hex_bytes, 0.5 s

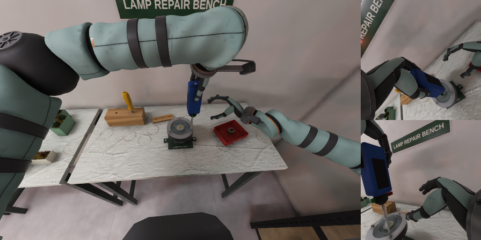R 128 337 363, -89 44 10, -7 -36 93, 63, tips 13 2 105, 18 77 105, 3 77 105. L 55 237 328, -4 100 -1, 14 -1 -99, 35, tips 5 -13 104, 16 -60 106, 4 -61 105. Base. Head -4 40. Camera 535, 1 74 67, 100 -1 0

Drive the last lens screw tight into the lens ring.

80080080080080080037D8008008008008008008008008006668CA76482A801A2CBE2800800800800800800800800800800800800800800
